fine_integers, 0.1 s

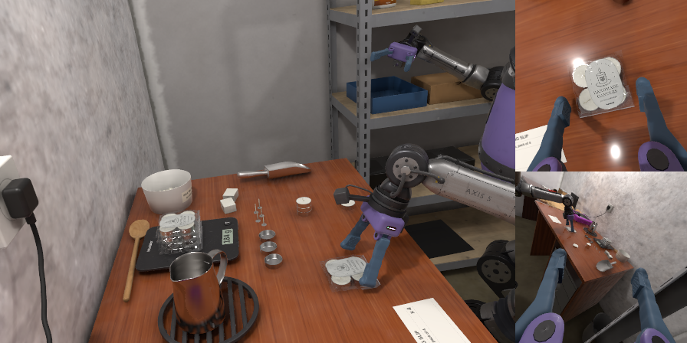R 495 -110 256, -2 100 -7, 96 4 26, 100. L 261 601 30, 30 29 -91, 70 -71 0, 100. Camera -30 1200 541, 59 -69 -42, -78 -62 -10
49523,-10995,25605,-10954,-14699,-13452,10000,26117,60065,3021,-27004,-11073,-5951,10000

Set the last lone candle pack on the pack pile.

49524,-10996,25601,-10951,-14697,-13452,10000,26309,60293,1820,-27000,-11070,-5981,10000
